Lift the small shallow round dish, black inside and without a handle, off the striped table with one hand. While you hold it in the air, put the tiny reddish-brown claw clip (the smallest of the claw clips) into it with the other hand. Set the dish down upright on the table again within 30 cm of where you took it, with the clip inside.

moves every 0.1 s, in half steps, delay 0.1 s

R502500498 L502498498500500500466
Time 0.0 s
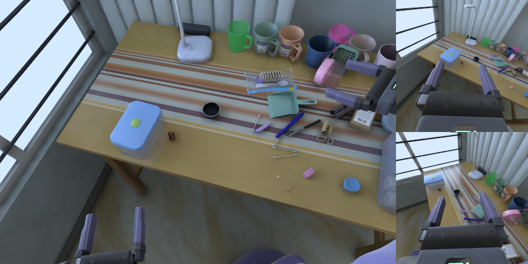C559 R564601335428522565565489575068e608633268 L464603274491515599599496510068e492619182

R490508500502502502500 L502504510498500500500
R473520504503504505500 L504510529494500501500
R452532511503504507500 L504518553490500500500
R435542516505504507500 L505526574488500500500
R426546521503504507500 L505530584486500500500
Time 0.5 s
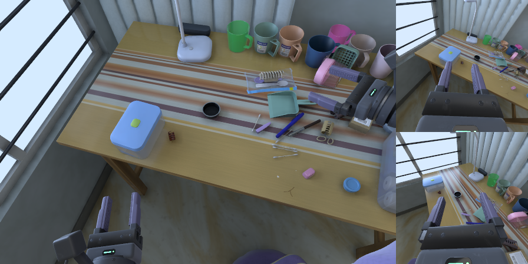C559 R556607337429518568567490574068e602635266 L465606283491520598599496510034e487620187

R423546524 L509530586484500499500
R423542528500498502500 L509530586484502499500
R422538532496494499500 L509530586484502499500
R423534539492490497500 L511530587484500499500
R424530545489486492500 L511530587484500501500
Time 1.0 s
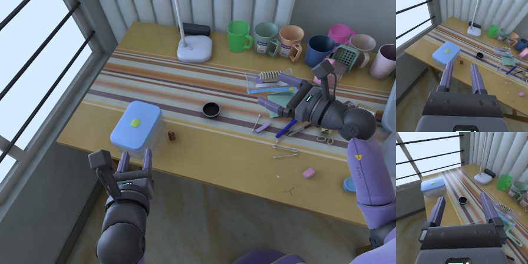C559 R536618345428517567567492574068e586637267 L466614306492533594600497510034e477624212

R429524550486484488500 L511530587484502501500
R437520555482482485500 L511530587484502499500
R446520560479484480500e459450591 L511530587486500500500
R456518562479486479500e458438587 L511530585486500500500
R461516557481492479500 L510526578486502500500
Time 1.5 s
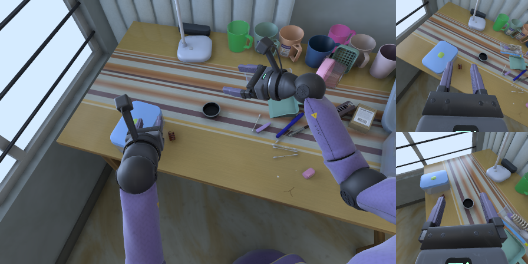C559 R515626362422537550553497585068e576629287 L468625333492548587600499509034e478623237

R464518549481500479500 L509522570486502500500
R470516536484504483500 L506516550490500500500
R479510519492506489500 L506508529496500501500
R489504504497506493500 L504502511498500502500
R496500497 L504500501
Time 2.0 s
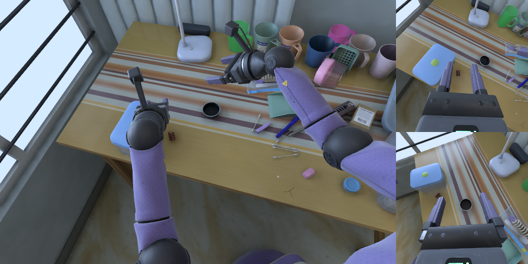C559 R506631373429555544553500585068e566614302 L469630348493556582600500509034e482616254

hold
hold
hold
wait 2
R505494493 L503496494
hold
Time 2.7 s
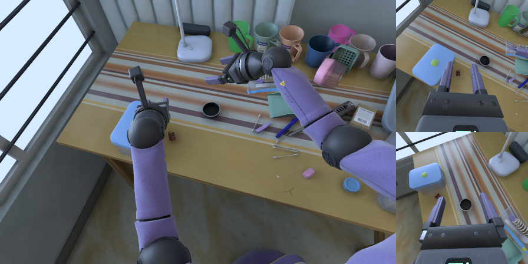C559 R505631373430555545554500584068e565613302 L469630348493557582600500509034e482616255

hold
hold
R503500496 L503500496
R503508496e505502509 L503508496e499504506
R503520496e514516514 L503520496e493516505
R503532496e516528517 L502532498e489528504
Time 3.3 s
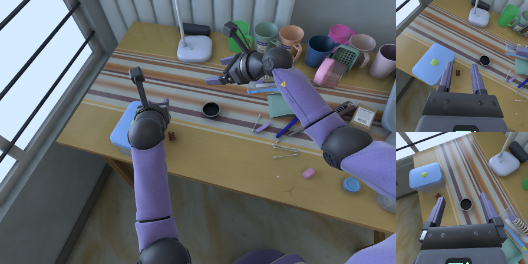C559 R506632373430555545554500584068e566614302 L469631348493557582600500509034e482617255

R503542496e514534516 L500542498500500498500e491534505
R503552496e512536514 L501552496e493538503
R503546496e508534511 L503546496e495538503
R503538494498500500500e504534511 L503538496e495536505
R503532494e502534510 L501534496e495536507
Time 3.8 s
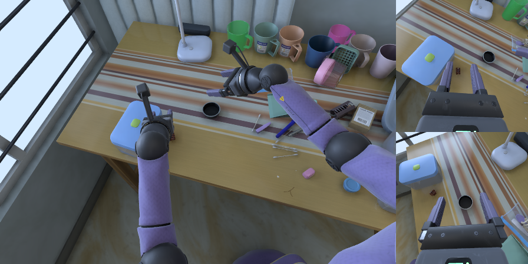C559 R506644373430555545554500584068e571625305 L469643348493557582600499509034e480627254

R501536496e502536510 L501536496e495536507
R501538496e502536510 L502538498e495538507
R501538496e502538510 L502540498e497538508
R503538496e502538510 L501538496e495540505
R503538496e502538510 L501538496e495540505
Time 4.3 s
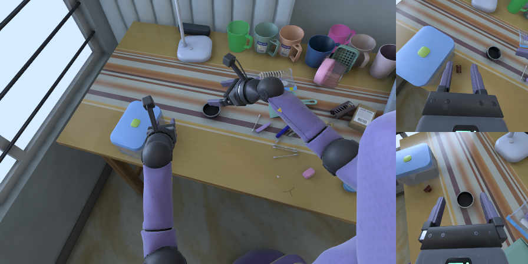C559 R506655373430556545554500584068e574637307 L469654348493557582600500509034e478639254

R501538496e502538510 L503540496e497540508
R503540496e502538510 L502540498e497540508
R503536496e504538511 L502536498e495538507
R501532496e504536513 L503532496e493538507
R501526496e504534513 L501526496e493538507
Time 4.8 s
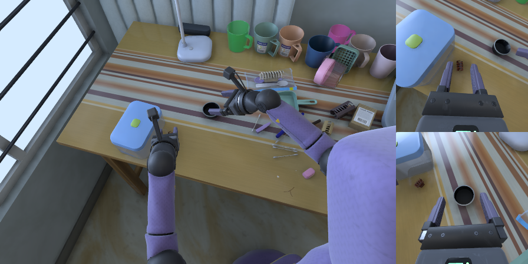C559 R506667372430556545554500584068e576648309 L469666348493557582600500509034e476651254

R503516496502500502500e504522511 L500516498e495526507
R503504496e501504508 Le497508506
L503498496
R501498496
hold
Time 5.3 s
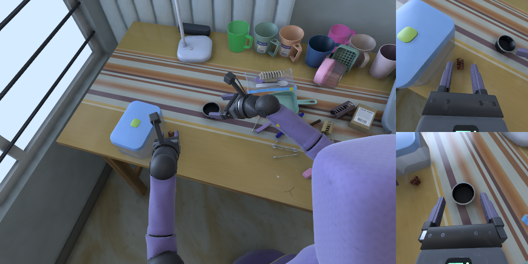C559 R506670372430555545554500584068e579654311 L469670348493557582600500509034e475656254

hold
R493514503 L499514506
R485530508500500498500 L498528514500502502500
R480538511 L499536520
R480538511 L499538520
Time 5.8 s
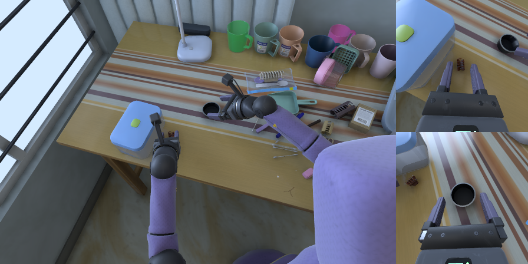C559 R504674374430555545554500584068e576653311 L469673350493557582600500508034e476656255

R487528506500500500500 L500530512
R494514501 L501516506
R499504496 L502504500
hold
hold
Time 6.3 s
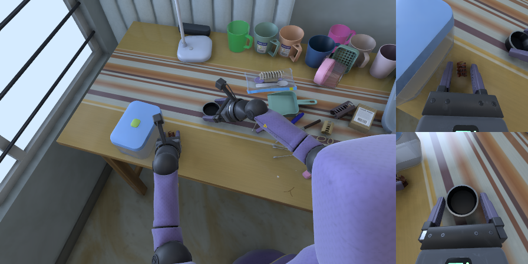C559 R500681376430555545554500584068e570651311 L468680354493557582600500508034e478656259

R503498496500500500486 L501498496500500500481
hold
L502498498
hold
R503496494500500500491 L503498496500500500493
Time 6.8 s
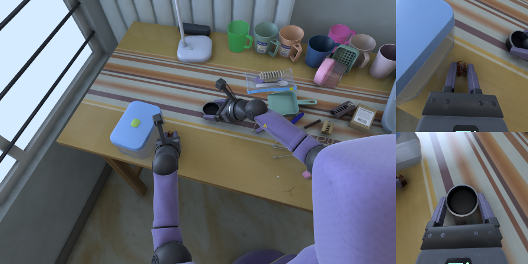C559 R500681377430556545554500584059e570651311 L468680354493557582600500508019e478656259

hold
R503496494 L503496496
R503486494 L503484496
R501470492500498500500 L503464496500502500500
R499448482500492500500 L505436493500506500500
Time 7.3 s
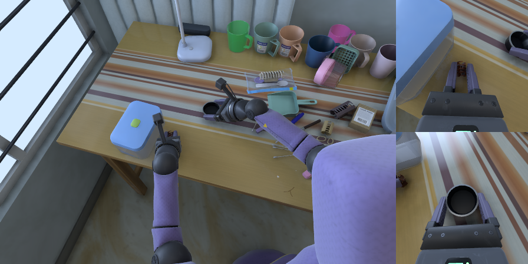C559 R500680376430556545554500584058e570651311 L468678354493557582600500508018e478656259

R495434469500484500500 L508416487500512500500
R491446456500474500500 L514422478500524500500
R488468446500468502500 L520444473500532500500
R489484444500466502500 L523464471500536500500
R491490444500466500500 L523478469500538500500
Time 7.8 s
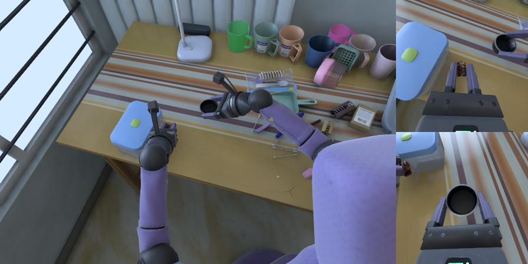C559 R498668368423556532538500592058e574650313 L471661350507557582600501492018e471650257

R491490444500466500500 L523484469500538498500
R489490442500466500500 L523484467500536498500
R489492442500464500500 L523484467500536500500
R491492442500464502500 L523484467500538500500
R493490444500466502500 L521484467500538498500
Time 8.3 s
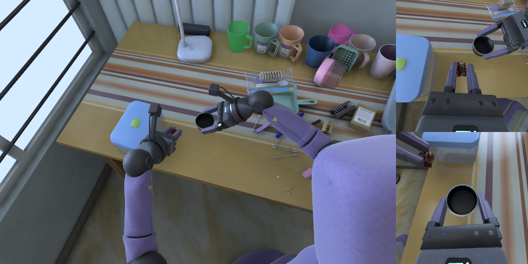C559 R495666355418556509511499599058e576650313 L476656343531557576592501462018e467648253

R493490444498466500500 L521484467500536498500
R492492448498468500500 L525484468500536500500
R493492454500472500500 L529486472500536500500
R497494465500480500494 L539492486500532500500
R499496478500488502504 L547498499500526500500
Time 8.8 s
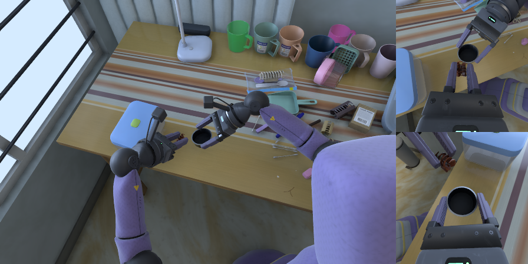C559 R493664341419556483480500598057e573650313 L482652334555557561574500433018e465645254

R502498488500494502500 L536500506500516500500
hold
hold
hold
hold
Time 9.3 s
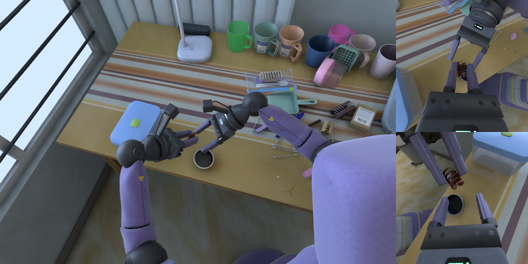C559 R492663337420555477472500596054e573650313 L489652335565557551562500421018e467644258

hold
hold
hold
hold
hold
